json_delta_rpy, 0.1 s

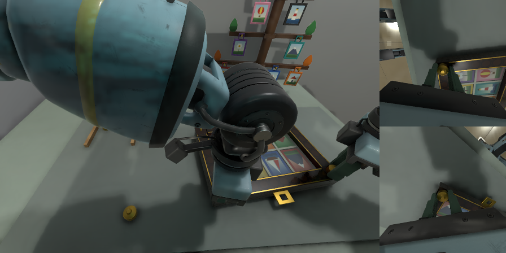R 391 -357 64, 1 0 -100, -68 73 -1, 26. L 378 -87 64, 0 0 -100, 96 -29 0, 26. Base. Camera 252 -9 372, 71 -8 -70, -11 -99 0

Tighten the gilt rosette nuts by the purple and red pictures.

{"right": {"rotation": {"roll": 0.2, "pitch": 0.2, "yaw": -12.2}, "grip": 0.18}, "left": {"rotation": {"roll": 0.0, "pitch": 0.2, "yaw": -12.1}, "grip": 0.18}}
